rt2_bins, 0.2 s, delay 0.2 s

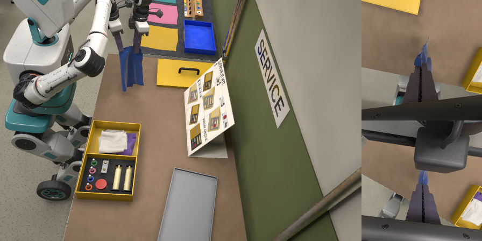R 374 53 293, 18 6 -98, 34 -94 0, 2. L 443 78 270, -9 -4 -99, 34 -94 0, 2. Base. Camera 494 -1046 1131, 13 63 -77, 99 -4 13

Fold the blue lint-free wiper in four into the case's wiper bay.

0 131 127 134 127 128 145 254 128 131 134 129 127 145 252 128 128 128
